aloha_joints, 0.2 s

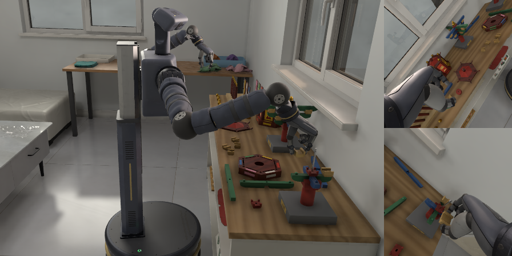R joints -1 77 32 80 80 -81 -14, 450 -644 243, -1 1 -100, 100 -4 -1, 16, tips 15 24 124, 15 66 125, 7 45 63, -10 43 56, -22 41 51. L joints 101 104 -66 121 115 -84 -11, 339 399 331, 0 0 -100, -83 56 0, 21, tips 15 -22 124, 15 -72 125, 7 -44 74, -10 -40 66, -22 -39 59. Torso joints 619. Base. Camera -74 -1596 694, 16 92 -35, 99 -16 3
[1.761, 1.814, -1.159, 2.118, 2.002, -1.466, -0.186, 0.22, 0.015, -0.022, 0.124, 0.015, -0.072, 0.125, 0.007, -0.044, 0.074, -0.010, -0.040, 0.066, -0.022, -0.039, 0.059, -0.025, 1.352, 0.550, 1.395, 1.403, -1.413, -0.246, 0.17, 0.015, 0.024, 0.124, 0.015, 0.066, 0.125, 0.007, 0.045, 0.063, -0.010, 0.043, 0.056, -0.022, 0.041, 0.051, 0.619, 0.000, 0.000, 0.000]

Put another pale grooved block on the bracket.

[1.759, 1.815, -1.160, 2.117, 2.003, -1.465, -0.189, 0.21, 0.015, -0.021, 0.124, 0.015, -0.072, 0.125, 0.007, -0.043, 0.073, -0.010, -0.040, 0.066, -0.021, -0.039, 0.059, -0.098, 1.561, 0.279, 1.239, 1.655, -1.111, -0.258, 0.01, 0.016, 0.036, 0.122, 0.017, 0.056, 0.122, 0.007, 0.045, 0.063, -0.010, 0.043, 0.056, -0.021, 0.040, 0.052, 0.619, 0.000, 0.000, 0.000]
